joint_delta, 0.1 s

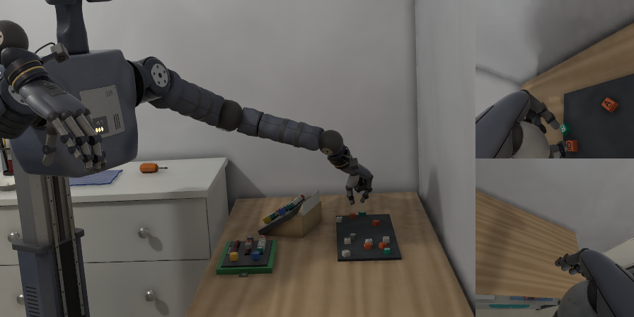R joints 36 100 -14 117 -88 72 -155, 436 -427 442, 0 0 -100, 100 0 0, 96, tips 15 -12 123, 21 106 124, 4 106 125, -13 107 122, -28 104 102. L joints 14 64 -22 64 31 -58 52, 439 716 69, -20 13 -97, -56 -83 1, 9, tips 15 -29 124, 16 -64 125, 6 -43 74, -10 -40 66, -22 -39 59. Torso joints 792. Base. Camera 1296 -1282 675, -53 83 -21, 85 52 -7

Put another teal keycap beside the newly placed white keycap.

R502502497500501498499500 L561462486392474531457501t500499500i500500500m500500500r500500500l500500500 B500500500
